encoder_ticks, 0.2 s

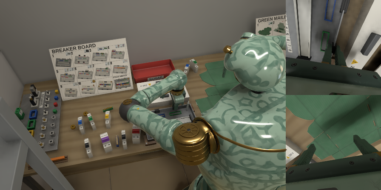R joints 89 73 -78 135 -129 114 -114, 361 -292 952, 0 0 -100, -67 -74 0, 110. L joints 79 18 -88 101 104 -108 9, 434 31 832, 1 0 -100, 95 -31 0, 11. Torso joints 281. Base. Camera -158 508 1761, 60 -30 -74, -49 -87 -5
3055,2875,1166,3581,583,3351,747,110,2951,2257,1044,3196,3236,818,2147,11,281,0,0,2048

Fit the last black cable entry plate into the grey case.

3055,2875,1166,3579,583,3351,746,110,2938,2255,1043,3185,3218,827,2136,0,281,0,0,2048
